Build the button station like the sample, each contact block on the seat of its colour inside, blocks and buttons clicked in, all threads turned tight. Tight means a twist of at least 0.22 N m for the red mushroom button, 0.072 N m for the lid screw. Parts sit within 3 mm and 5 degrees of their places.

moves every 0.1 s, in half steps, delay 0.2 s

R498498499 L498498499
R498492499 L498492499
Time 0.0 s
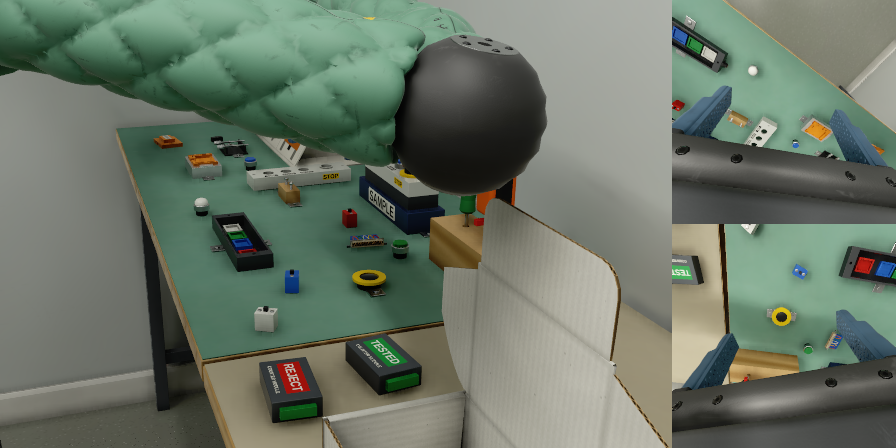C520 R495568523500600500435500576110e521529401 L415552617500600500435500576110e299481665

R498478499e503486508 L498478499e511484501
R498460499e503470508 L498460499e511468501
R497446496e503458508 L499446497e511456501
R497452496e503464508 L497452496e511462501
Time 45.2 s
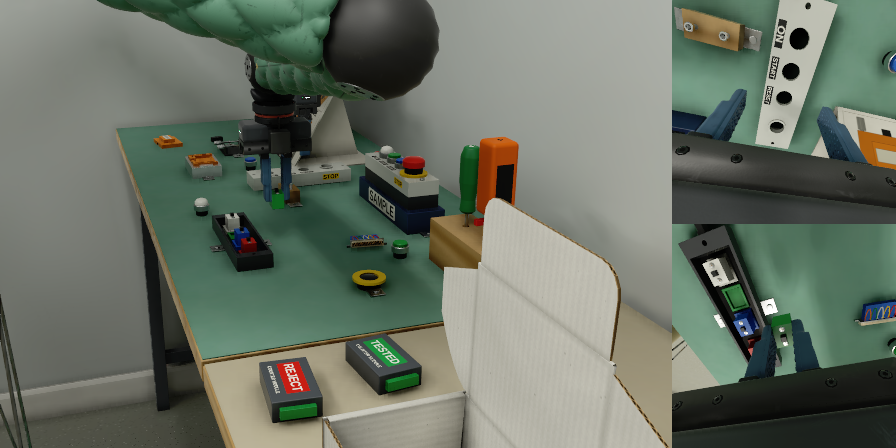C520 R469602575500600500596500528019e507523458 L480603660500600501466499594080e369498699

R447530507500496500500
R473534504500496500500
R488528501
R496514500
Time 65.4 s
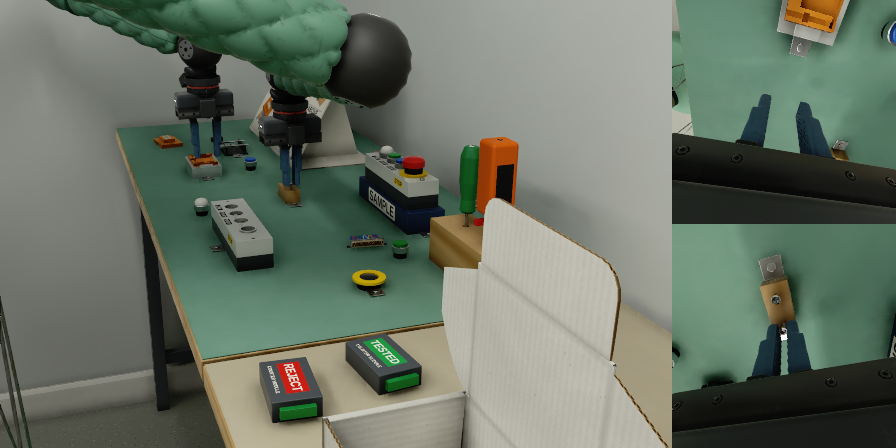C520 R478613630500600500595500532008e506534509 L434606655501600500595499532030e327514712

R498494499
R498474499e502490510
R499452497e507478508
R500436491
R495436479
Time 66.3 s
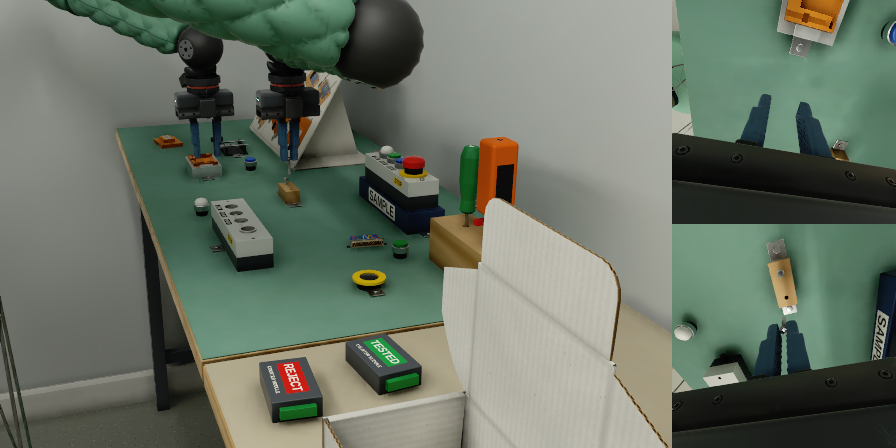C520 R477598622500600500595500532008e510527501 L434606655501600500595499532030e327514712

R486494383
R485494384
R485494384
R483494384e493478400
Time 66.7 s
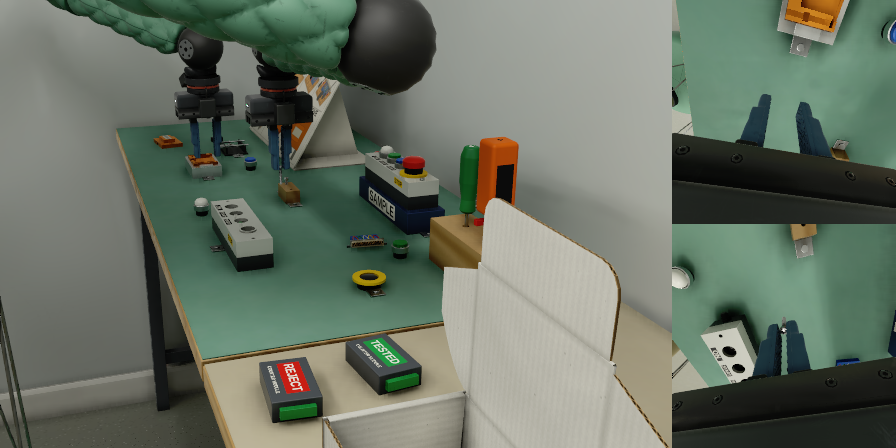C520 R474597599500600500595500532008e510525479 L434605655501600500595499532030e326514712

R484494386
R485494384
R484496382
R483494388
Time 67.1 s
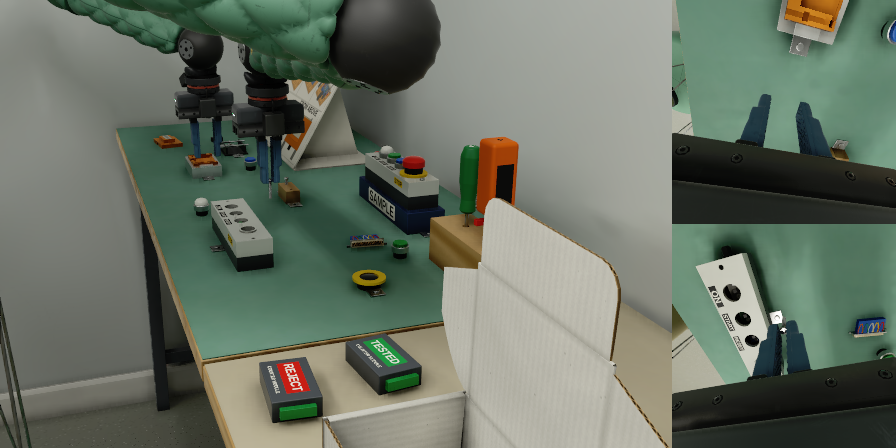C520 R470596572500600500595500532008e508520456 L434606655501600500595499532030e327514712

R484496395
R486498410
R490506436
R494512459
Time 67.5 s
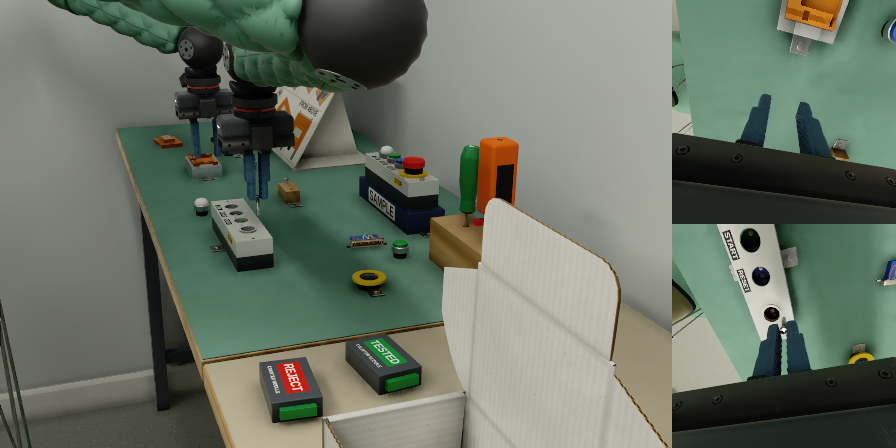C520 R468596553500600500595500532008e501514434 L434605655501600500595499532030e327514712

R495510479
hold
hold
hold
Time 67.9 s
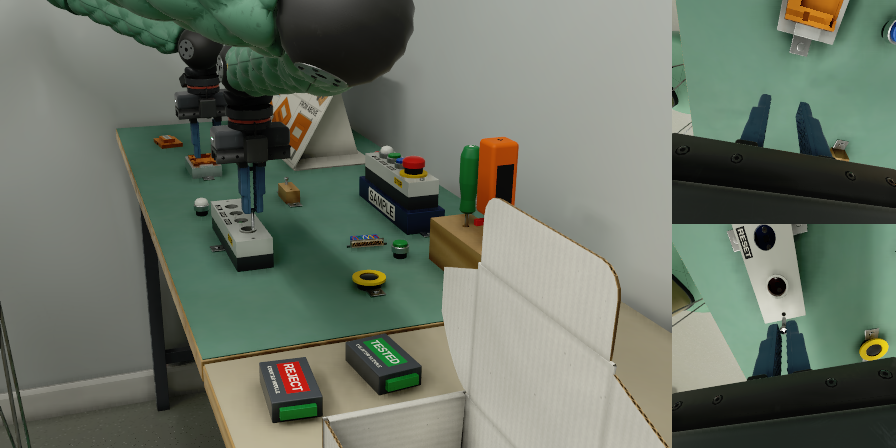C520 R467598547500600500595500532008e499513429 L434606655501600500595499532030e327514712

hold
hold
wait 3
R495496504
hold
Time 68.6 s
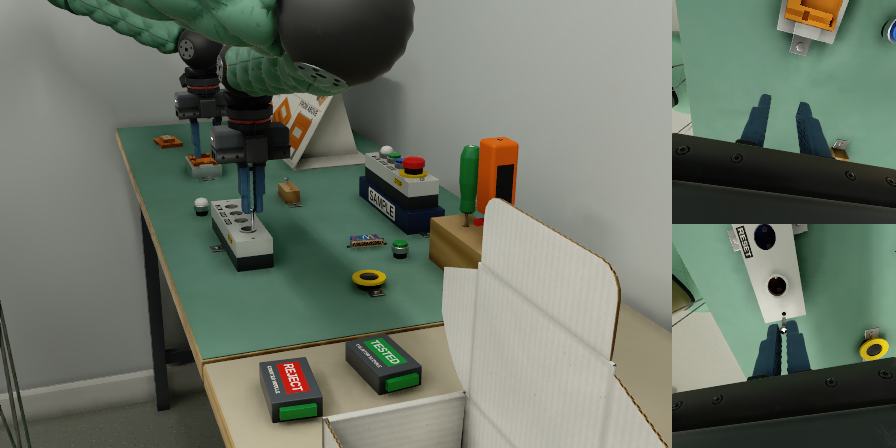C520 R467598547500600500595500532008e499513429 L434605655501600500595499532030e327514712

hold
hold
R497510496
R497520496
R497522496
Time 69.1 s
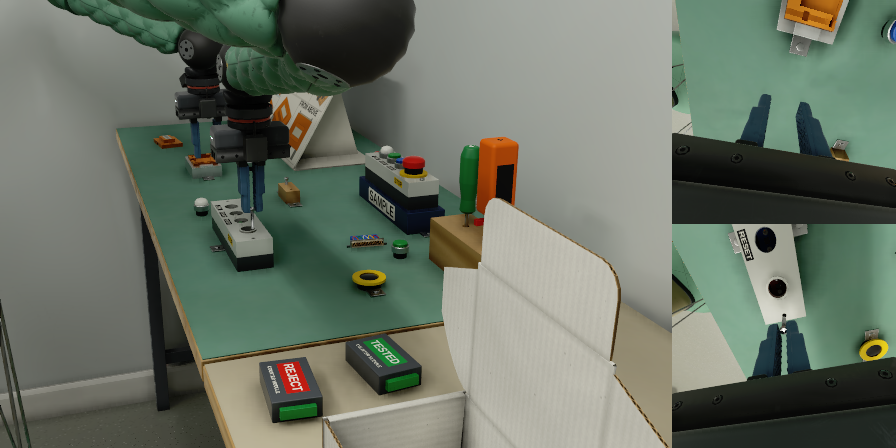C520 R467598548500600500595500532008e499514430 L434606655501600500595499532030e327514712

R498514499e505504512
R497506501
R497500501
hold
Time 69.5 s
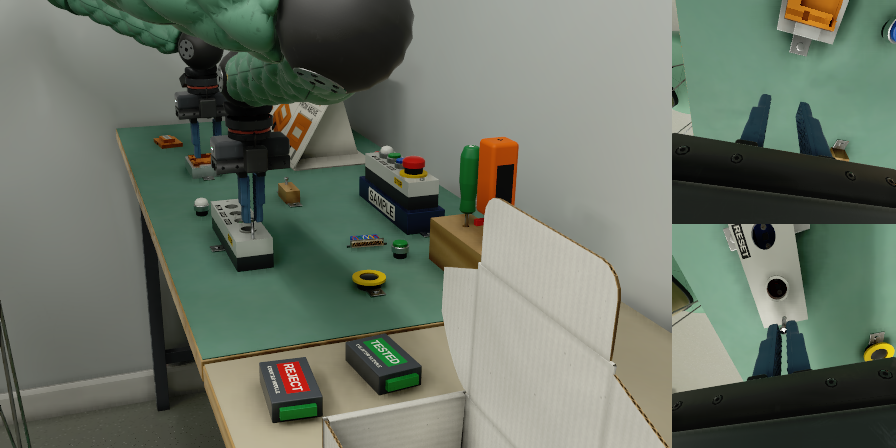C520 R467603547500600500595500532008e499514430 L434606655501600500595499532030e327514712

hold
hold
R497508501
R497518501
R497522501
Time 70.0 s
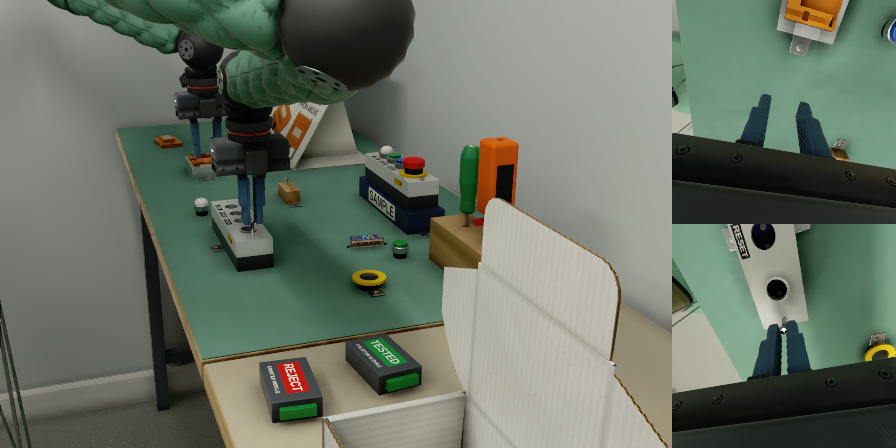C520 R467603547500600500595500532008e499515430 L434605655501600500595499532030e327514712

R498520499
R496514498
R496510500
hold
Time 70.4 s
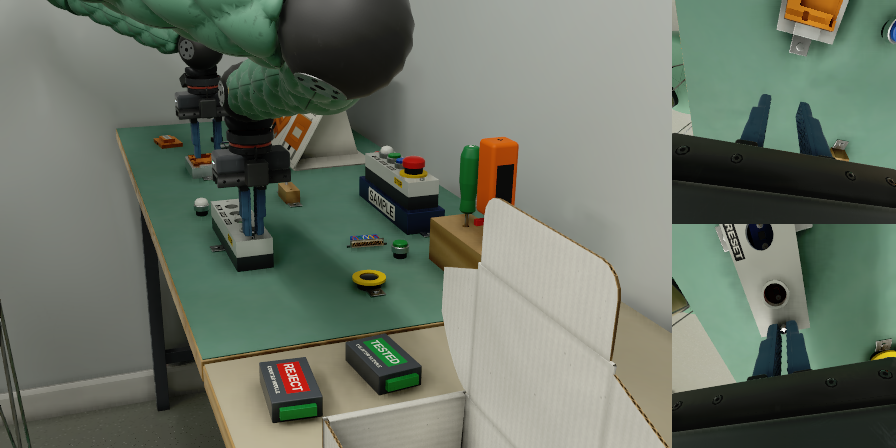C520 R467608547500600500595500532008e499517431 L434606655501600500595499532030e327514712

L497498501
R496502500
hold
R497498501
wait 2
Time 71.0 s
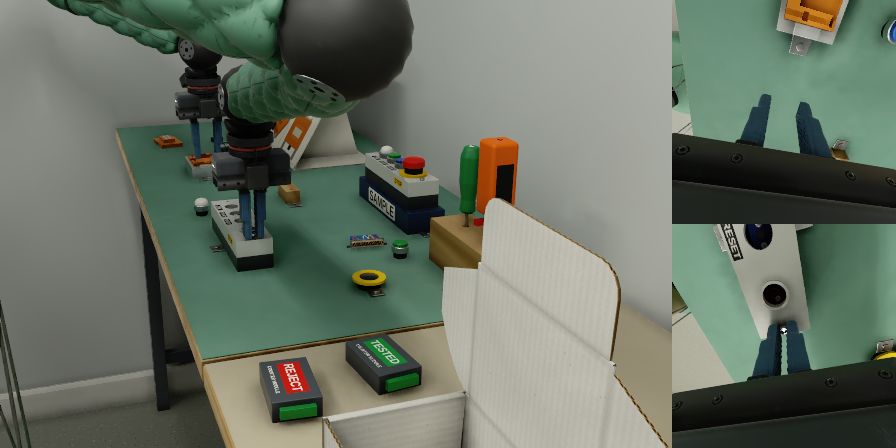C520 R467608547500600500595500532008e499517431 L434606655501600500595499532030e327514712

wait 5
R497496501500500500514
hold
hold
hold
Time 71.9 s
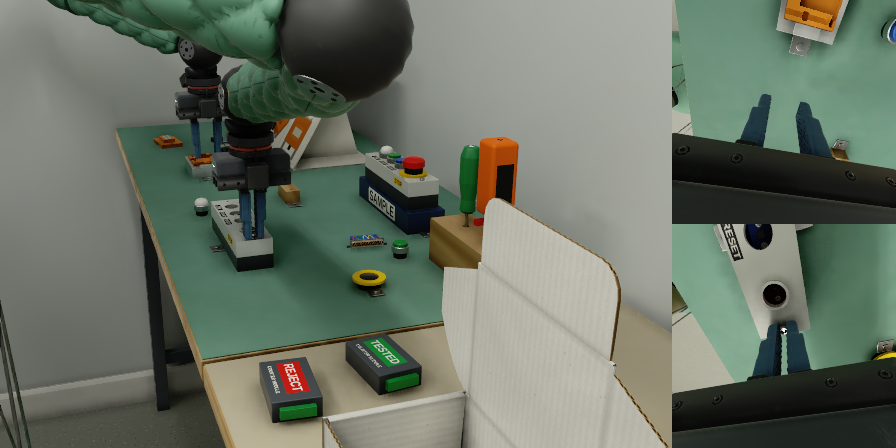C520 R467608547500600500595500532014e499517431 L434606655501600500595499532030e327514712

hold
R496486498 L509496496
R496468498501500498540 L526494489
R511454497501500498540 L548494477
R530450493500500500525 L567494471
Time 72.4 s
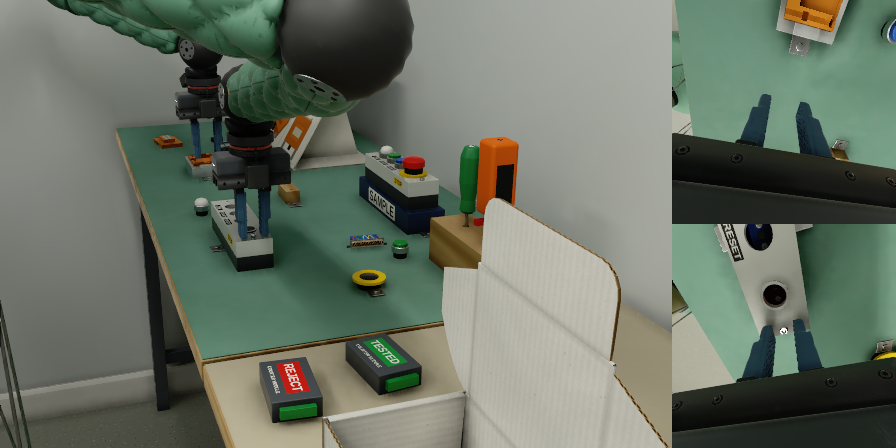C520 R467606547500600500595500532043e499516430 L437605654501600500595499532030e329515712

R554446487 L578492466
R574440484 L588490464e598508467
R584434480 L590488461e600506464
R589430480500502500500 L590488461e597506460
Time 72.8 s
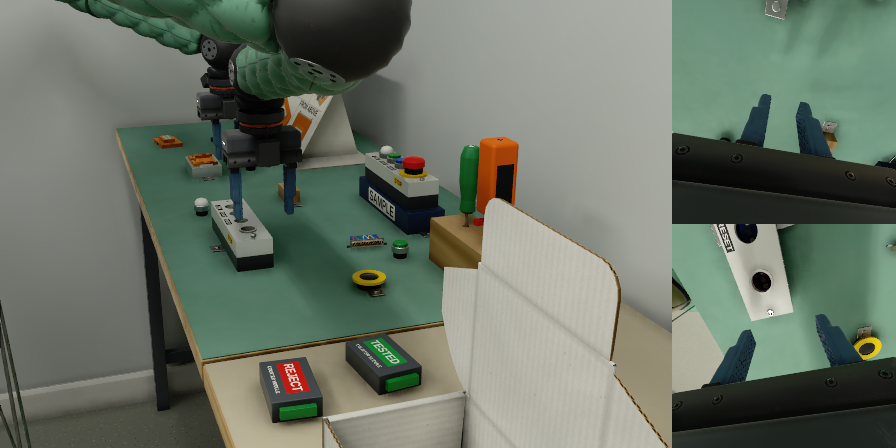C520 R476596545500600500595500532068e497509424 L450604648500600500595500532030e346516707

R591430480 L582492463
R591430481 L572496469
R589432480 L551506479
R589432480 L531510487
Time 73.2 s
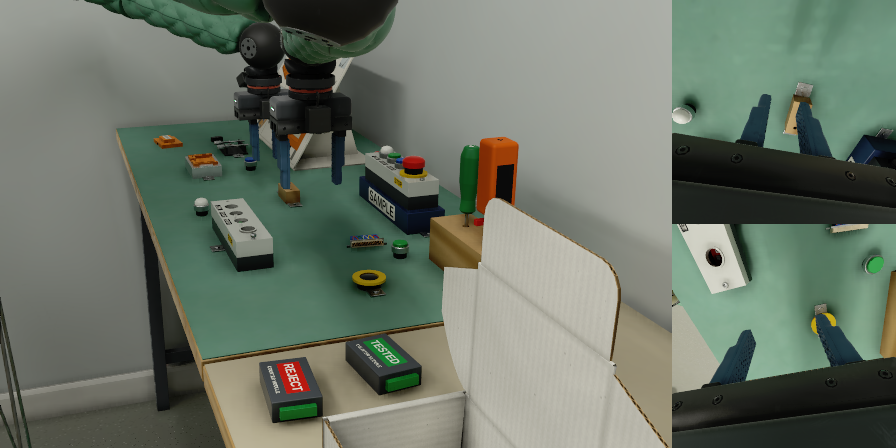C520 R495583541500600500595500531068e494501417 L469603640500600500595500532030e362517699

R591432480501502498500 L514510494
R591432480
R595434477498502499500
R597440478498502499500e510484512
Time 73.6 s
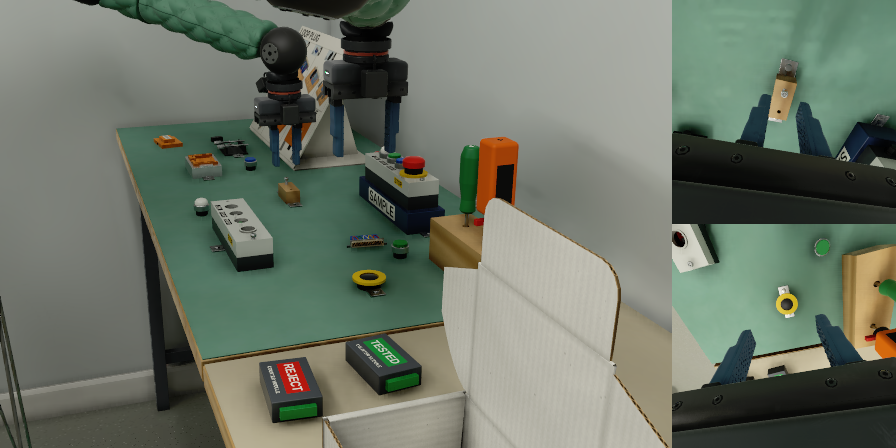C520 R514569537500600501595500531068e492496413 L475605637500600500595500532030e367519696

R599450479 L498498499
R604456477
R601472478
R594488479
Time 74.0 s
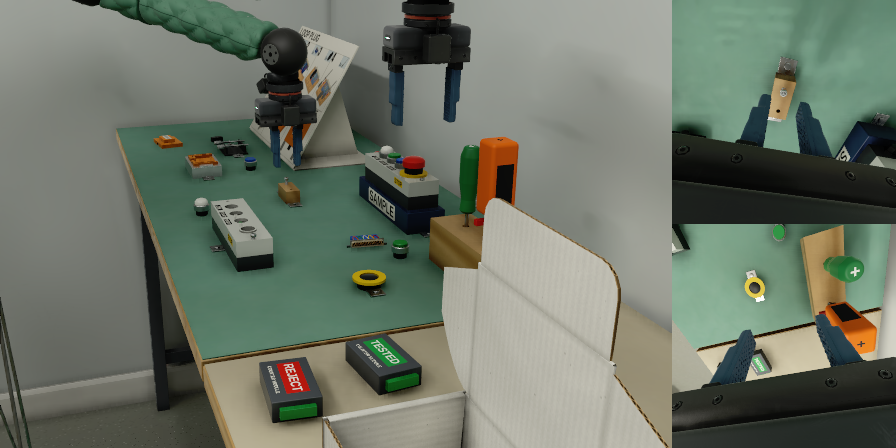C520 R535558532500600500596500530068e492493413 L475605637501600500595499532030e367519696

R571504485501502498500
R547514488
R521514495
R504504497
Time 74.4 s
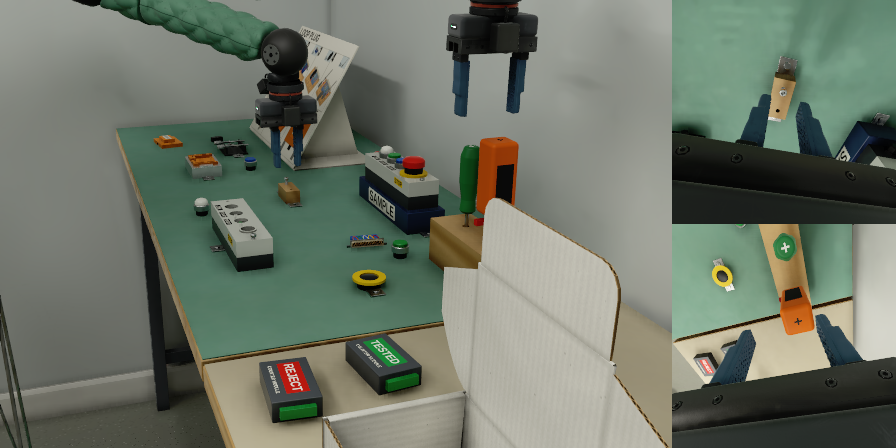C520 R554557528500600500596500529068e494494415 L476606637501600500595499532030e367519696

hold
hold
R497496501
hold
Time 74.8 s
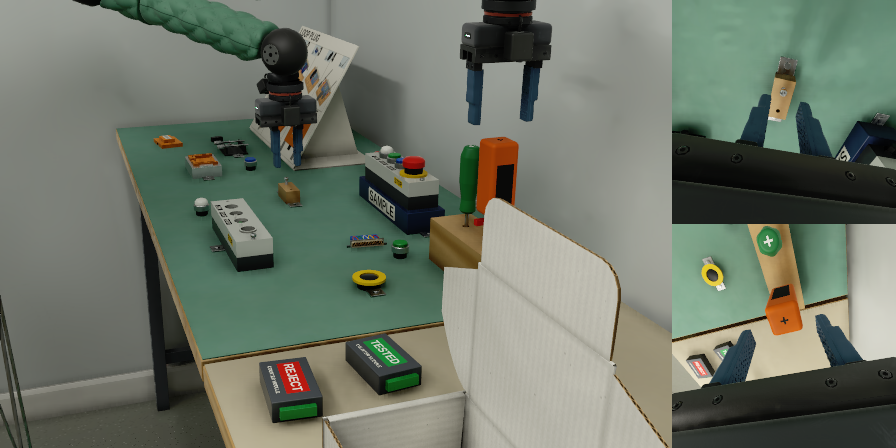C520 R555559527500600500596500529068e494494415 L475605637501600500595499532030e367519696

hold
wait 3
L495496502
R496494500 L494496504
hold
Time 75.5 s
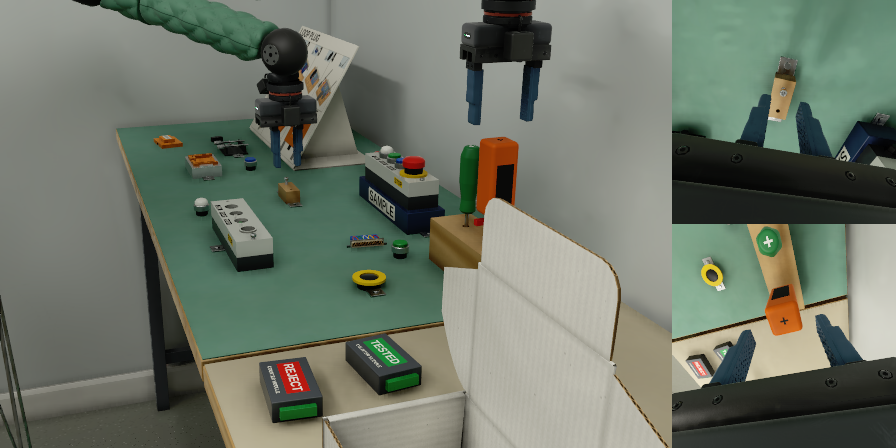C520 R556559527500600500596500529068e494494416 L475605637501600500595499532030e366519697

hold
hold
L498514499
L497530501
L497536501
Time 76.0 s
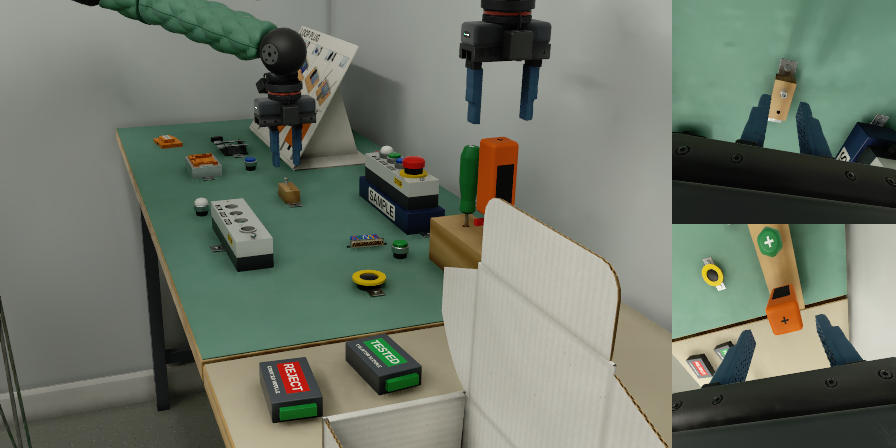C520 R555559527500600500596500529068e494494415 L475605638501600500595499532030e366520697

L497526501e516514486
L496516500
L496504500500500500500
hold
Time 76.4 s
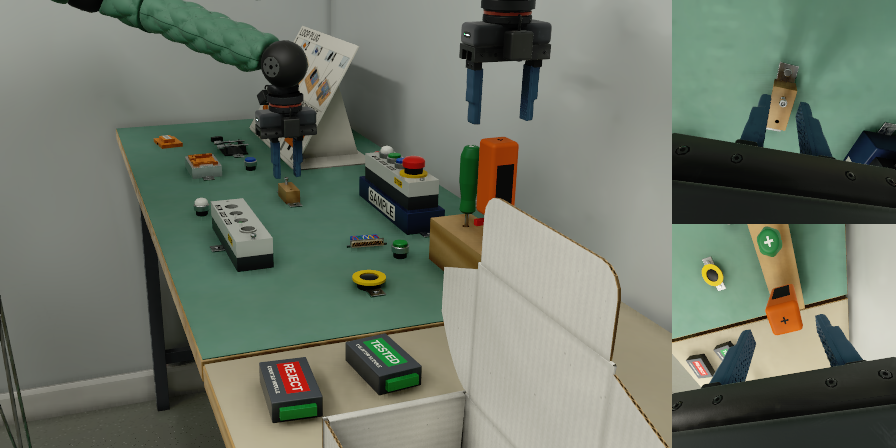C520 R555559527500600500596500529068e494494416 L475612638500600500595500532030e367522695

L497496501500500500470
hold
hold
hold
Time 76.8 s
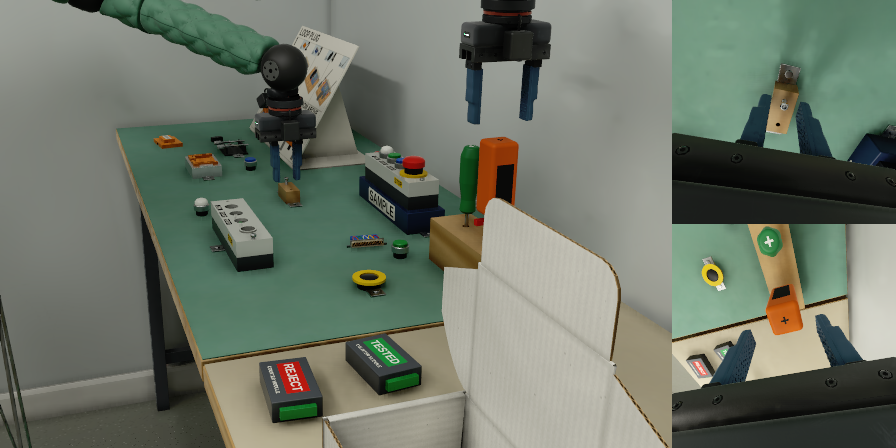C520 R555559527500600500596500529068e494494415 L475613638500600500595500532019e367522695

hold
hold
L498494499
L498478499
L496458498
